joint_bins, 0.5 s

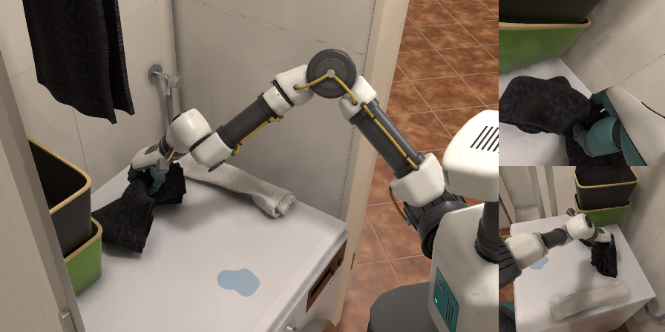R joints -24 141 95 93 -28 70, 609 -478 102, 0 0 -100, 87 -49 0, 14, tips 20 47 119, 20 78 125, 4 74 126, -13 72 121, -28 74 109. Torso joints 204. Camera 585 530 1029, -16 -74 -65, -98 19 1

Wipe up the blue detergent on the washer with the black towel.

103 135 117 134 138 130 0 128 129 128 128 128 128 128 128 128 128 127 128 128 127 128 159
